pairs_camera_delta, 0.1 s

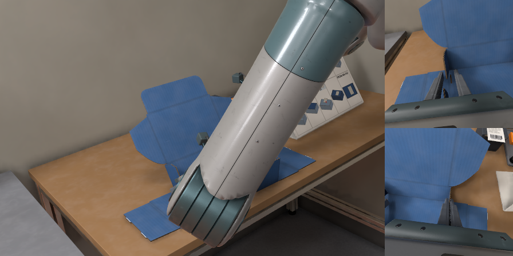R 149 46 1286, -16 69 71, 82 -30 48, 2. L -30 164 1165, -40 32 86, 82 -30 49, 34. Base. Camera 1402, -10 -92 -38

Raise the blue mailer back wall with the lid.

R: position x=+7 y=+9 z=-10 rotation rx=+9.1 ry=-4.4 rz=+5.4 grip=-2 | L: position x=-5 y=+3 z=+9 rotation rx=+0.6 ry=-0.5 rz=+0.3 | base forward=+0 left=+0 turn_left=+0.0
